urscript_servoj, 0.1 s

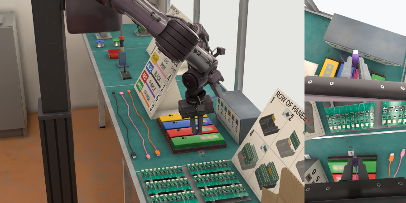R joints 55 55 -98 106 -47 -26 -142, 368 -186 114, 10 15 -98, -99 -1 -10, 11. L joints 40 15 -69 81 -51 -73 130, 508 12 155, 46 13 -88, 27 -96 0, 15. Torso joints 886. Base. Camera -72 -1695 917, 17 90 -41, 98 -19 -1
servoj([0.9668, 0.9627, -1.7173, 1.8586, -0.8137, -0.4539, -2.4761]) # right
rq_move(229) # right
servoj([0.6920, 0.2542, -1.1992, 1.4197, -0.8938, -1.2708, 2.2749]) # left
rq_move(221) # left
set_torso([0.886])
set_base([0.000, 0.000, 0.0000])

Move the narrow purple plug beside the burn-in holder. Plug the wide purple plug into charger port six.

servoj([0.9113, 1.0573, -1.7492, 1.9333, -0.6708, -0.4604, -2.5634]) # right
rq_move(254) # right
servoj([0.7483, 0.1852, -1.3491, 1.3778, -0.8164, -1.1969, 2.2081]) # left
rq_move(255) # left
